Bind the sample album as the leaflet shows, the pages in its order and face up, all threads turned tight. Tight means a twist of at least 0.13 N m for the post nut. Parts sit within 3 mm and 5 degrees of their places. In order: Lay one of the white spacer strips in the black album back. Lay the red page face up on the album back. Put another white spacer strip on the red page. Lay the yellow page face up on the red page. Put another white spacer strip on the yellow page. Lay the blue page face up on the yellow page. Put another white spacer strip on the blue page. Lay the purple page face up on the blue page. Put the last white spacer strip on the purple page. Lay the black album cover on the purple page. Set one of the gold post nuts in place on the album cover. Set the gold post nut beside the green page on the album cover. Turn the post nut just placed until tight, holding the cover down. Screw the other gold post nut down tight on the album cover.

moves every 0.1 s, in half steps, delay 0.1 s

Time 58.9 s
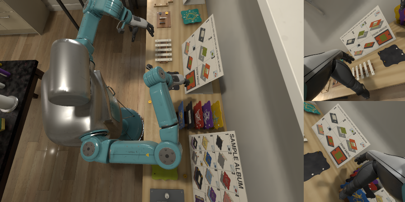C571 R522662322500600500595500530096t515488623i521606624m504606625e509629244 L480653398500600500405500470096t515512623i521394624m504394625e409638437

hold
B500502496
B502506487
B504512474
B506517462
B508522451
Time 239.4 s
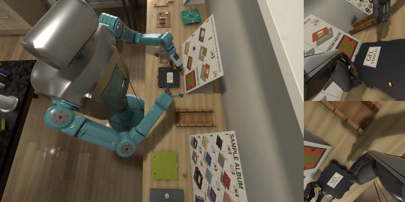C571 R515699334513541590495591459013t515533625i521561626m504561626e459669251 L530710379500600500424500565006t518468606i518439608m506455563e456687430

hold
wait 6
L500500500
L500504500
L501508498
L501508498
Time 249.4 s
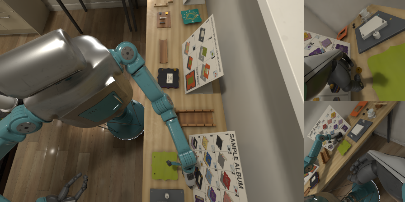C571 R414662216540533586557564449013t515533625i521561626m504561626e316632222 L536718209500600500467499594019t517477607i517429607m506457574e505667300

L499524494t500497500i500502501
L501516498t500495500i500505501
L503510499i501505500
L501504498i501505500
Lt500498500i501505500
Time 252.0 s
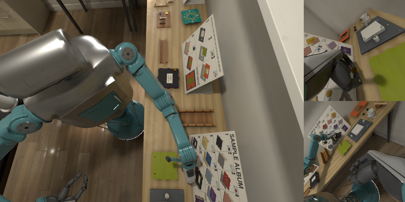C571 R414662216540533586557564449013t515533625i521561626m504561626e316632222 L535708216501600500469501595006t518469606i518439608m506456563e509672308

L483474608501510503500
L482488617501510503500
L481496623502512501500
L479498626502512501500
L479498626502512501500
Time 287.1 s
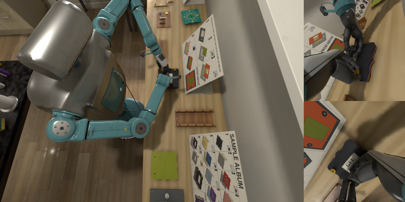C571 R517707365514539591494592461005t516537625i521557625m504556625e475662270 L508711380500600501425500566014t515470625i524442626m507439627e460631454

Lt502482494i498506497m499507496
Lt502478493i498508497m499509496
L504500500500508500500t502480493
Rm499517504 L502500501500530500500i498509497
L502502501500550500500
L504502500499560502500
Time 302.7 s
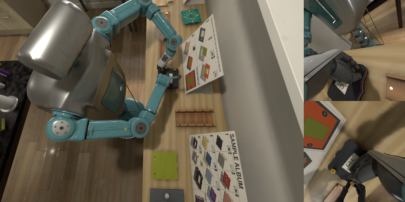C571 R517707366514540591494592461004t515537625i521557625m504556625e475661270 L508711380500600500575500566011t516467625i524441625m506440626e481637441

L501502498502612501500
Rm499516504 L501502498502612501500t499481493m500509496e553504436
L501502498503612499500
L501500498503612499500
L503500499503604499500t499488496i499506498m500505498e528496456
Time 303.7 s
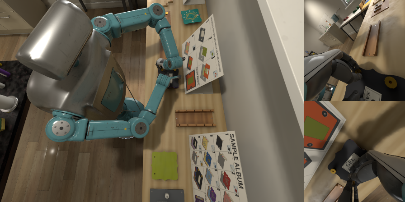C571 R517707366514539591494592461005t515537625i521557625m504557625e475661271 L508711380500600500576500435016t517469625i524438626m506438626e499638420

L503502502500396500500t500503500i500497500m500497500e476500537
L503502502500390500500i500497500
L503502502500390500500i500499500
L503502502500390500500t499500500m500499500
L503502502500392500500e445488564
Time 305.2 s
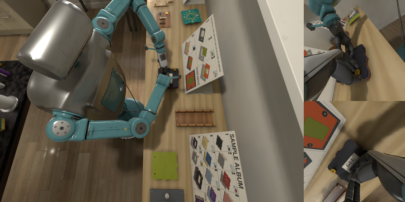C571 R517707365514539591494592461005t516537625i521557625m504557625e475661270 L508711380500600502458498591021t516472625i524436625m507435626e462631453

L503502499497440501500t499494500i500505500m500506500
Rm500515502 L503500499500444500500t500494500i500506500
L503500499498464499500t500499500i500506500m500503500
L503500499498486499500t501496499i500501500m500503499
Lt501489497i499503499m499506498
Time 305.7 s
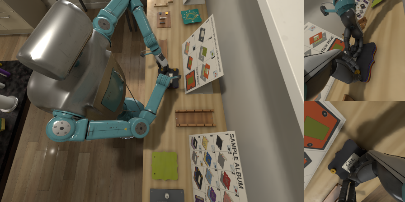C571 R517707366514539591494592461004t515537625i521557625m504557625e475661270 L508711380500600500424500565014t514470625i524441626m507439626e460631454

Lt502482494i498505497m499508496
Rm499515503 Lt503478493i498508497m499511495
L503502502500514500500t502479493
L503502502502536501500
L504502500502552501500
L504502500500558500500i498509497
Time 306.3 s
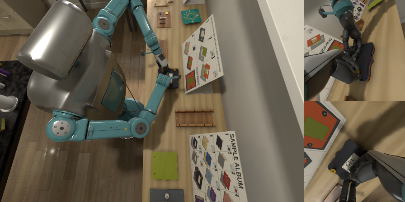C571 R517707366514539591494592461005t515537625i521557625m504557626e475661270 L508711380500600501432499574011t515467625i524441625m506440626e460631454

L504502500500560500500
L504502500500560500500e525500490
Rm500514502 L504502500499568502500
L504502500499582502500
L504502500499592502500t499481493
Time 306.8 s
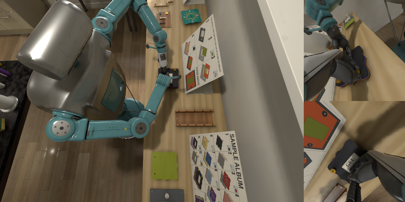C571 R517707366514539591494592461005t515537625i521557625m504557626e475661270 L508711380500600501481499598011t516467625i523441626m506440626e465631452

L506502499499602502500
L504502498499608502500
L504502498500610500500
Rm499515503 L504502498502612501500e575512434
L504502498502612501500
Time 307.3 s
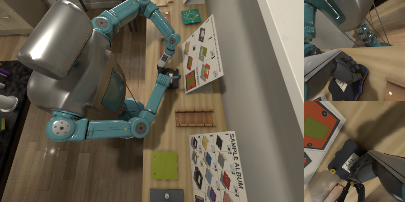C571 R517707366514540591494592461004t515537625i521557625m504557625e475661270 L508711380501600500567499574011t516467625i523441626m506440626e481637442

L504502498502612501500
L504502498502612501500t498481493
L504502498502610501500e545502441
L501502498502610501500
L501502498502606501500t498487496i499506498m500507497
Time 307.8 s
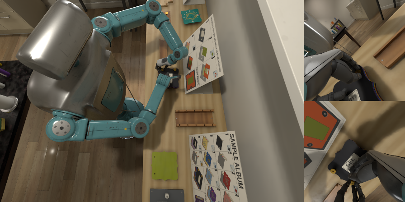C571 R517707366514540591494592461004t515537625i521557625m504557625e475661270 L508711380500600500599500483011t516467624i523441626m506440626e495639426

L501502498502590501500t500497499i500501499m500502499
L501502498502560501500t500501500i500499500m500499500
L501502498503506499500t500501500i500499500m500499500e504494493
L503502499501452498500t499502500i499499500m500498500
Rm499514502 L503502502500416500500t499502500i499498500m500498500
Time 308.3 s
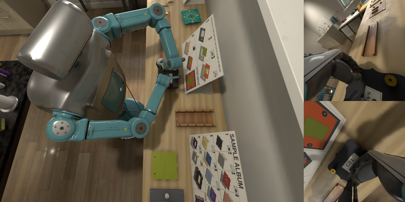C571 R517707366514540591494592461004t515537625i521557625m504557625e475661270 L508711380500600500572500431015t517469625i524439626m506438626e499638419

L502502501500398500500t499505499i500495499m500495499
L502502501500392500500t499503500i500495499m500496499e471498546
L502502501500390500500i501497500
Rm499515503 L503500502498390499500m500500499
L502502504498390499500i500501500m500501500
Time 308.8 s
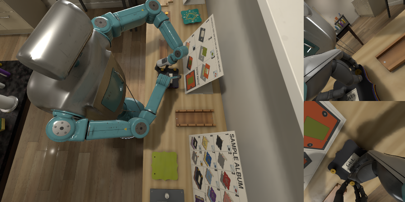C571 R517707365514539591494592461004t515537625i521557625m504556625e475661270 L508711380500600501599500513024t515473624i523433625m506433625e493638429

Rm500516503 L502502504498390499500t500499500
L502502501498392499500e432480561
L502502501498392499500
L502502501498392499500
L501502503498398499500
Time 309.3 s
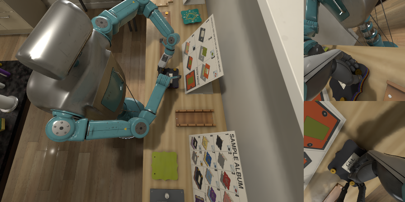C571 R517707366514539591494592461004t515537625i521557625m504557625e475661271 L508712380500600501542499591023t515472625i524434625m506434625e476635445

Rm499516503 L499502502498406499500
L500502500498420499500
L500500500498434499500
L500500500498440499500
L501500498500440500500
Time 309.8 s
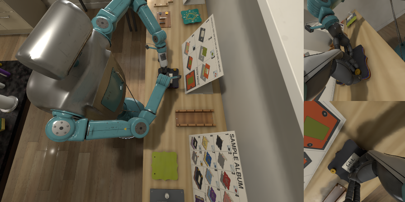C571 R517707366514539591494592461004t516537625i521557625m504557625e475661271 L508712380500600501464499593023t515472625i524434625m507434625e462631453

L501502498499440502500
L503502499498442499500
L504500500498462499500
L504500500498484499500
hold
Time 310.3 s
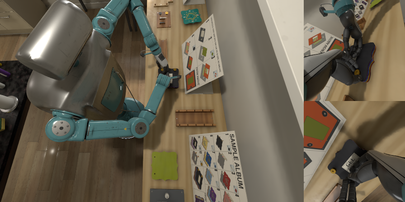C571 R517707366514540591494592461004t515537625i521557625m504557625e475661271 L508711380500600501425500566023t515472625i524434625m506435625e460631454

hold
hold
L502500504
Rm500516504 L501498506t500497500i500502500m500503500
Lt500494500i500504500m500505500
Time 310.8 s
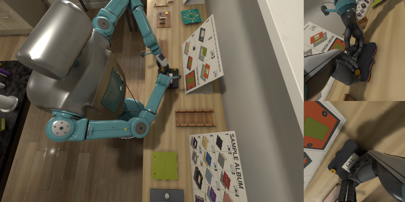C571 R517707366514540591494592461004t515537625i521557625m504557625e475661271 L508711380500600500424500565022t515472625i524434625m506435625e460631454

Li500504500m500505500
Lt500495500i500504500m500505500
Rm499514502 Lt499500500i500504500m500500499
Rm499514501 Lt500493498i500502500m500503499
Lt500492497i500501499m500503498
Rm499514502 Lt501491498i500502499m500504499
Lt500493498
Li499503499m500504499
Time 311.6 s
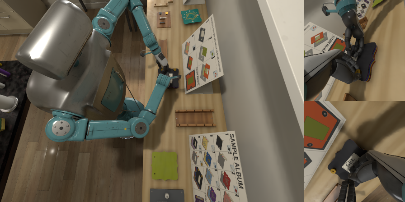C571 R517707366514540591494592461004t515537625i521557625m504557625e475661271 L508711381500600500424500565011t516465624i524439625m507440625e459630454

L502506501
L502514501
L502520501502504501500
Rm500514502 L501522503502522501500i500501500
L502520504501540503500
L502518504501550503500t500492498
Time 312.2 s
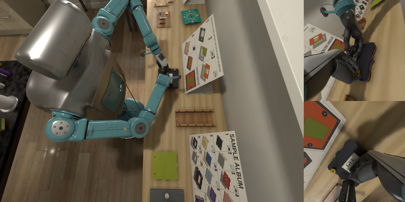C571 R517707365514539591494592461004t515537625i521557625m504557625e475661271 L508711380501600501429500570012t516467624i523440625m507440625e460630454

L504514505501556503500t499491498
L504514505502558501500t498490497i500504499m499505498
Rm499515503 L504514505500562500500t497489497
L504514505500568500500
L505514503499574502500t496487496i499505498m500506498e545512479
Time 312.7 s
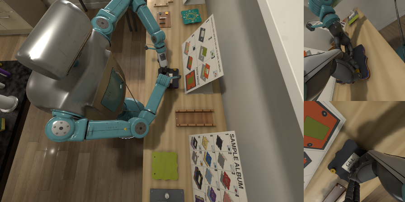C571 R516707366514539591494592461004t515537625i521557625m504556625e475661271 L508712380501600501471499596012t518467624i524439625m506440625e463631453

Rm499516503 L503514502501582503500
L504512500502586501500t498485495i499506498m500507497
L504512500500588500500t498485495i499507498m500508497
L504512500499590502500t498484495
L504512500501590503500t497483494i499508498m500508497e565516447
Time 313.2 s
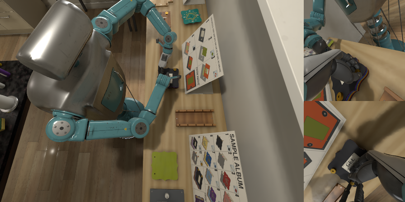C571 R517707366514539591494592461004t515537625i521557625m504557625e475661270 L508712381501600501542499591011t519466624i524439625m506440625e475635446

L503512499502590501500t497482494m500509497
L503512499500590500500t496481493i498509497
L503512499500582500500
L503512502502568501500t496479492i498509497m499509496
L503512502502550501500
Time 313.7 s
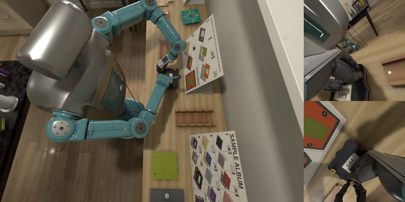C571 R517707366514539591494592461004t515537625i521557625m504557625e475661270 L508712380500600500594500535011t521466624i524439625m506441625e489638433

hold
L502512501500508500500
Lt493480493i498510497
hold
L502510501t492480493
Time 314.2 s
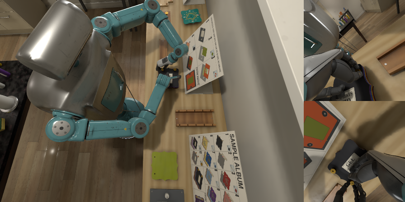C571 R517707366514539591494592461004t515537625i521557625m504557625e475661270 L508712380500600500599500513009t522465624i524439625m505441625e492639430

Rm499516503 L502502501500496500500t492481493e502492501
L502492501500490500500t495485495i499508498m500507497
L503490499500486500500t498494498i500503499m500503499
L501494498500482500500t501500500i500499500m500500499
L502504501500468500500t503506501i500495501m500498500
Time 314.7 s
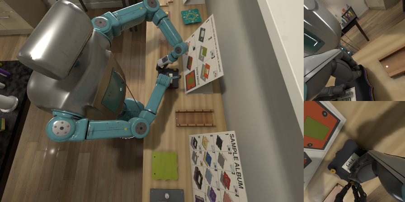C571 R517707366514540591494592461005t515537625i521557625m504557625e475661270 L508710380500600501598499521003t519460623i523443624m505441625e492637431

L503506502500450500500t503507501i500494501m500497500
L502506504500430500500t502507501i500495500m500496500
Rm500515503 L502502504498414499500
L502502504498406499500t500503500i500499500
L501502503498404499500t497502500i500501500e435480553
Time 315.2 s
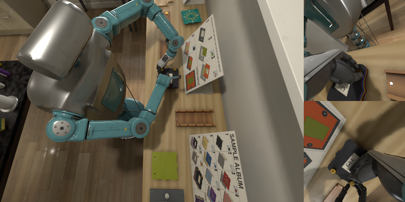C571 R517707366514539591494592461005t515537625i521557625m504557626e475661270 L508711381501600501570499572016t522468624i523435625m505437625e483637439

L502502501498402499500t495502500i500501500m501499500
L503500502498404499500t495502500
L501500503497410501500t496501500
L501502503498416499500m500499500
L502502501498424499500
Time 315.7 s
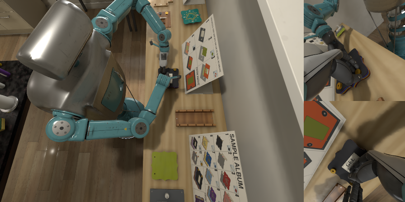C571 R516707366514539591494592461005t515537625i521557625m504557626e475661270 L508711381500600501492499600019t517470624i523436625m506436625e467632451

L502502501498432499500m500500501
L500500500499438502500
Rm499514502 L500502500499442502500
L503502499500442500500
L503502499498448499500t499500500
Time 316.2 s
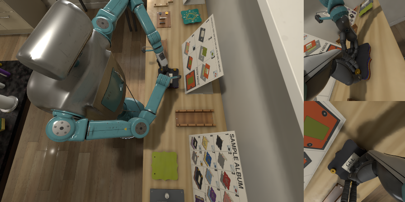C571 R517707366514539591494592461005t515537625i521557625m504557625e475661270 L507711381499600501438499578019t516470624i523436625m506436626e460630454

L504502500498470499500
Lt499497500i500502500m500504499
Lt500496500i500503500m500505499
L502502501500500500500i500504500m500505500
Lt500496500i500499500
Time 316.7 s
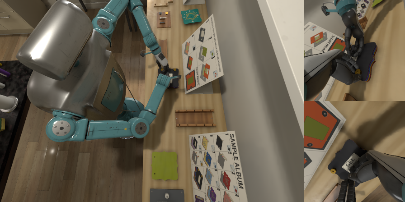C571 R517707366514539591494592461004t515537625i521557625m504557625e475661270 L508711381500600500424500565014t515468624i524437625m506440625e459630454

Rm500515502 Lt500495498i500502499m500501499
hold
Lt501495498i500505499m500503498
hold
Rm500516504 Lt500498500
Lt500497500i499502500
L502506501
Rm499515503 L502514501t500496499i499502499m500503499
L502520501500506500500t501495499
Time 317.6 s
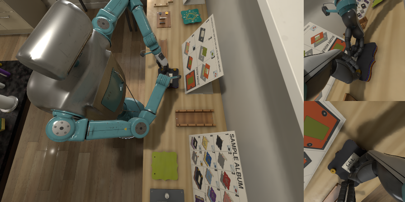C571 R516707366514539591494592461005t515537625i521557625m504557626e475661270 L508711381500600500424500565007t515463623i524440625m506441624e459630454

L501520503502524501500t501498500i500501500m500502500
L501520503501544503500t501497500i500501500
L502520504501554503500t500496499i500502499m500503499
L502520504501556503500
Rm499514502 L503522502501558503500t499495498i499504499m500504498
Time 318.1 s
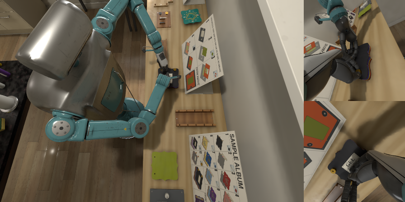C571 R516707366514539591494592461005t515537625i521557625m504557626e475661271 L508711381501600501448500586006t517462623i524439625m506441625e460630454

L502520501501564503500t499495498e536506485
L502520501500568500500t499494498i499505499m500504498
L502520501500576500500t499493498m500505498
L501520503499584502500t498492498i499506498
L499520502499588502500t498491497i499507498
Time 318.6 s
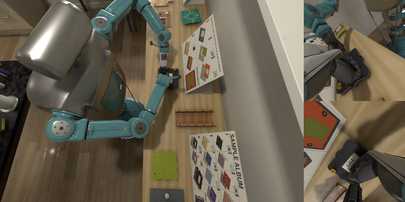C571 R517707366514539591494592461004t515537625i521557625m504557625e475661271 L508711381501600501507499600005t519461622i524439625m505443624e468631451

L499520502501590503500t497490497m500505498
L499520502501590503500
L499520502501590503500t497488496i499508497m501505498e561516449
L498520503502590501500e558512447
Rm500515503 L498520503502590501500t495487495i499510497m501504498e551512447
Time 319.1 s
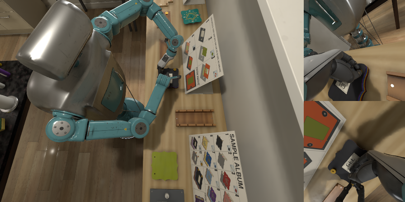C571 R517707365514539591494592461004t515537625i521557625m504557625e475661270 L509711380501600500576499565002t524460622i524439625m505446623e483635440

L497520505501580503500t493486495i498510497e544510450
L497520508501568503500m500502498
L499520509500546500500t491487495i499507498m500500499
Lt491489496i499506499
Lt492490496i500504499m500498501
